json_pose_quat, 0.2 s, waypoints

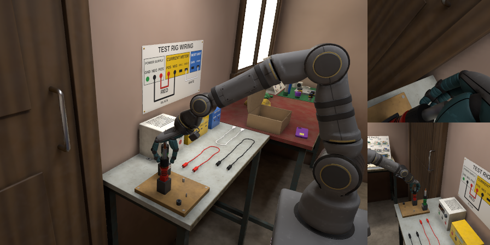R 528 36 136, -1 -2 -100, 98 20 -1, 29, tips 13 19 105, 20 60 105, 6 60 105. Base. Camera 206 676 559, 36 -85 -38, -91 -40 5
{"arm": {"position": [0.528, 0.036, 0.136], "rotation": [0.004, 0.630, 0.776, -0.009], "gripper": 0.029, "thumb": [0.013, 0.019, 0.105], "index": [0.020, 0.060, 0.105], "middle": [0.006, 0.060, 0.105]}, "base": [0.000, 0.000, 0.000]}

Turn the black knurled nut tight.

{"arm": {"position": [0.530, 0.036, 0.138], "rotation": [-0.002, 0.276, 0.961, -0.001], "thumb": [0.013, 0.018, 0.105]}}
